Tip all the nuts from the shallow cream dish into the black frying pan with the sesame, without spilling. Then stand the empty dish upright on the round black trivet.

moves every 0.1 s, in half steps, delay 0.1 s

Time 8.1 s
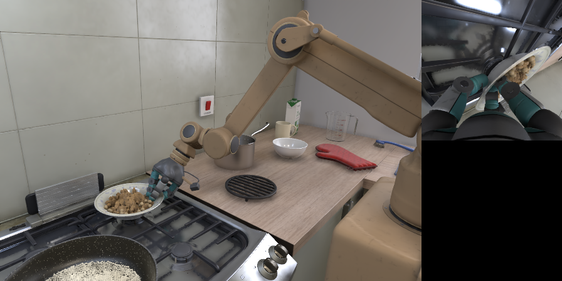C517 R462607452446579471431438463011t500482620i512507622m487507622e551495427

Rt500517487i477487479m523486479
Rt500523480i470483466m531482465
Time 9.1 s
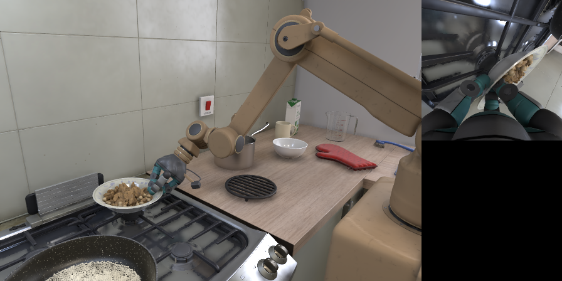C517 R462602452437570467438429467000t500486621i508504619m492504619e553493429

R502462494
R502474494t500530475i472484464m527484464
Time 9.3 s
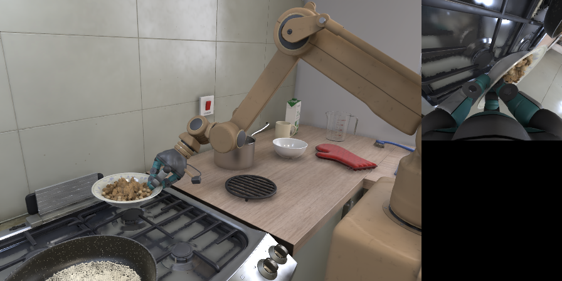C517 R462597451437570467438428467000t500486621i508504619m492504619e554490427

R501486496
R502492499
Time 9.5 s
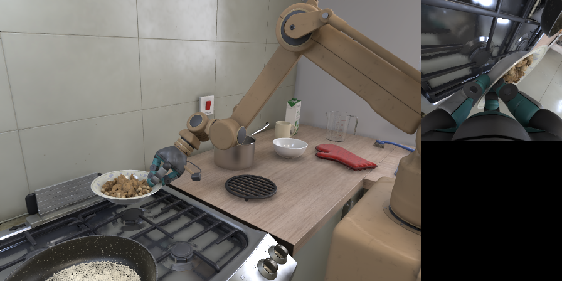C517 R462595450437570467438428467000t500486621i508504619m492504619e555488427

hold
hold
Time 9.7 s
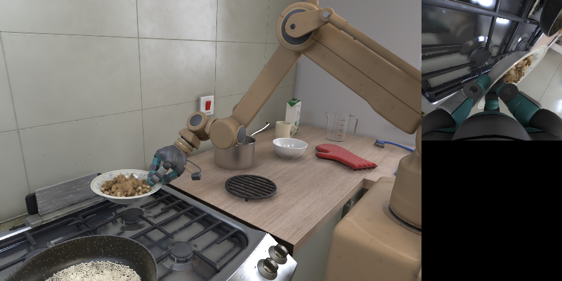C517 R462595451437570467439428467000t500486621i508504619m492504619e555487426

hold
R501496498497500503500
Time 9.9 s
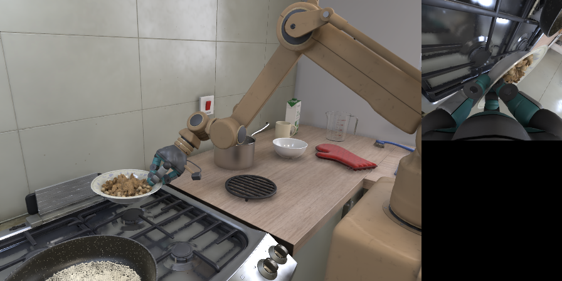C517 R462595451437570467439428467000t500486621i508504619m492504619e555487426

hold
R502496501
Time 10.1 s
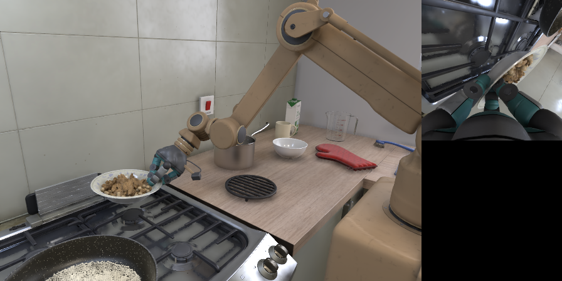C517 R462595450436569466439428468000t500486621i508504619m492504619e555487426

hold
hold
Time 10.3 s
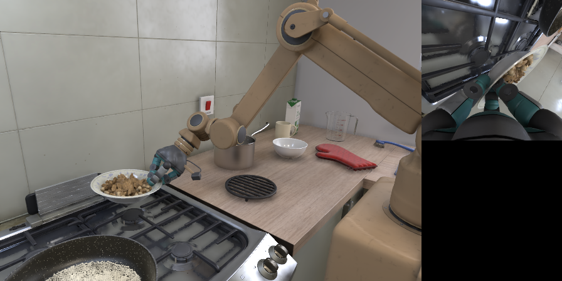C517 R462595450436569466439428468000t500486621i508504619m492504619e555488426

hold
hold
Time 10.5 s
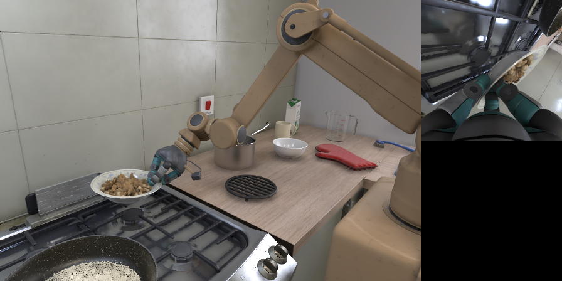C517 R462595451436569466439428468000t500486621i508504619m492504619e555488427

hold
hold
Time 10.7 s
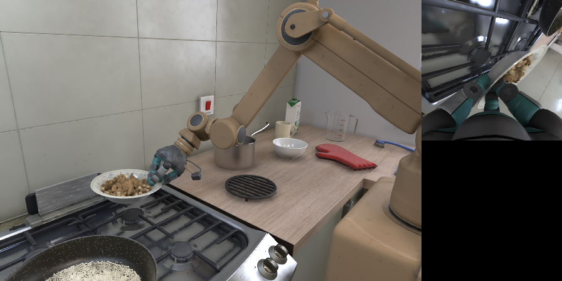C517 R462595451436569466439428468000t500486621i508504619m492504619e555488427

R502498499499500504500
hold
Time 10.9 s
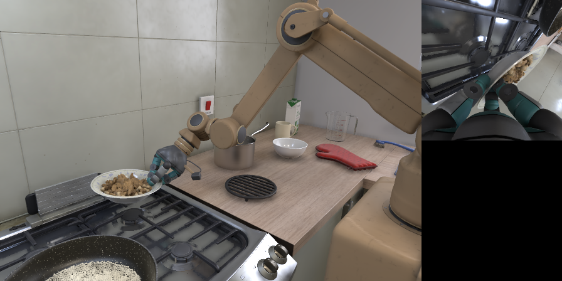C517 R462595451436569466439428468000t500486621i508504619m492504619e555488427

hold
hold
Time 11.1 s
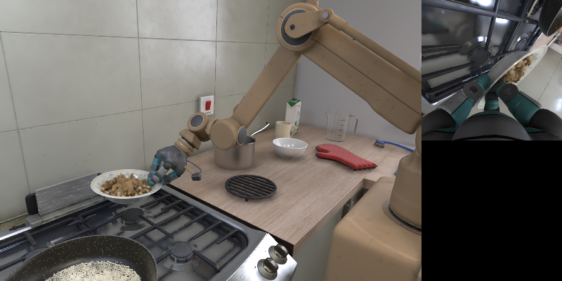C517 R462595450436569466439427468000t500486621i508504619m492504619e555488427

hold
hold
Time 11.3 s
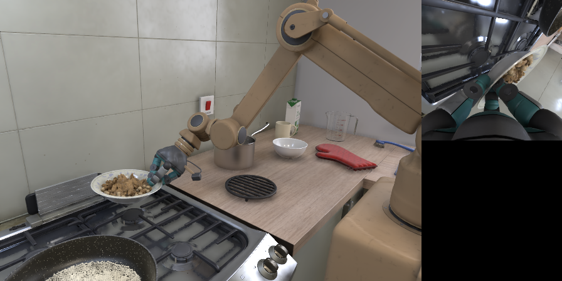C517 R462595450436569466439427468000t500486621i508504619m492504619e555488427

hold
hold
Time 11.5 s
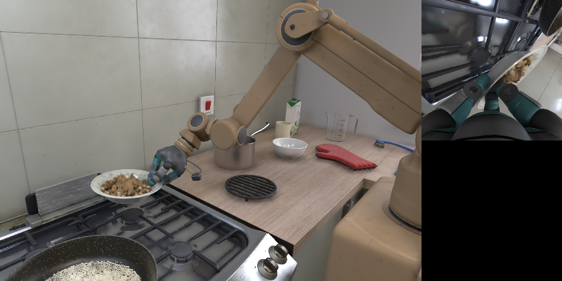C517 R462595450436569466439427468000t500486621i508504619m492504619e555488427

hold
hold
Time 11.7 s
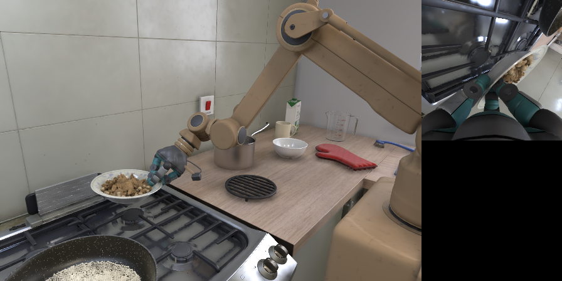C517 R462595450436569466439427468000t500486621i508504619m492504619e555488427

hold
hold
